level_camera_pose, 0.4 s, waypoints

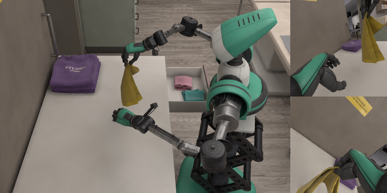R -86 988 1352, -35 94 1, -94 -35 0, 0, tips 16 37 125, 22 52 126, 3 50 126, -12 46 122, -28 48 109. L -88 1149 1118, -11 85 52, 83 36 -42, 58, tips 15 -10 124, 21 -83 125, 4 -83 125, -13 -83 122, -27 -86 109. Base. Camera 2139, 1 67 74, 100 -1 0
R479747588465594501406465500000t500500500i500500500m500500500r500500500l500500500 L478787529489585552583536458058t500500500i500500500m500500500r500500500l500500500 B500500500

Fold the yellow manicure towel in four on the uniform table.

R477746587t505543476i496475487m502486492 L480787534485578561590536477058
